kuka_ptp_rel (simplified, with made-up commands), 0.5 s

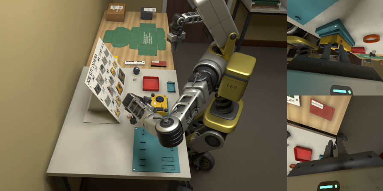R joints 95 69 -90 123 -86 93 -96, 361 -272 122, 0 0 -100, -50 -87 0, 14. L joints 68 93 -88 126 127 -66 90, 251 239 73, -20 -68 -70, 96 -29 0, 25. Torso joints 377. Base. Camera -104 1038 942, 34 -66 -67, -87 -49 4

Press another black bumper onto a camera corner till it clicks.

R: PTP_REL {A1 -0.01, A2 -0.09, A3 -0.03, A4 -0.09, A5 -0.01, A6 0.00, A7 0.00}
L: PTP_REL {A1 3.95, A2 -2.17, A3 7.17, A4 11.61, A5 -19.70, A6 -6.09, A7 24.71}
